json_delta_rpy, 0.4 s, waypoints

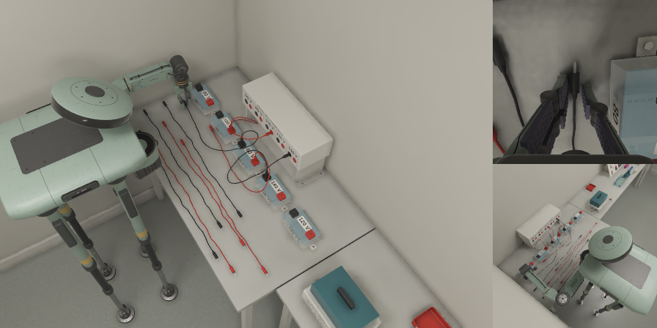R 566 359 19, 0 0 -100, 99 -10 0, 19. Base. Camera 52 -1091 1669, 29 49 -82, 86 -51 0

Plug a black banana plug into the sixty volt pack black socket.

{"arm": {"position": {"x": -0.2, "y": 0.1, "z": -0.1}, "rotation": {"roll": 0.5, "pitch": 0.0, "yaw": 0.0}, "grip": 0.00}, "base": {"forward": 0.1, "left": 0.0, "turn_left": 0.0}}
